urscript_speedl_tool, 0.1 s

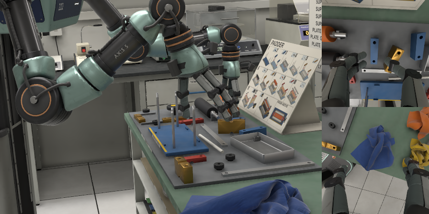R 82 274 1097, 31 95 3, 58 -17 -80, 126, tips 0 -75 146, 12 74 147, -12 74 147. L 218 416 1767, 0 100 0, 19 0 -98, 40, tips 0 29 146, 12 -28 147, -12 -28 147. Base. Camera 1332, -1 23 97, 100 5 0

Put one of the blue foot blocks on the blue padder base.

speedl(in_tool([0.000, 0.000, 0.000, 0.00, 0.00, 0.00]), a=5) # right
rq_move(0) # right
set_thumb([0.000, 0.000, 0.000]) # right
set_index([0.000, 0.000, 0.000]) # right
set_middle([0.000, 0.000, 0.000]) # right
speedl(in_tool([0.009, 0.002, 0.134, 0.00, 0.00, -0.05]), a=5) # left
rq_move(174) # left
set_thumb([0.000, 0.000, 0.000]) # left
set_index([0.000, 0.000, 0.000]) # left
set_middle([0.000, 0.000, 0.000]) # left
set_base([0.000, 0.000, 0.00])
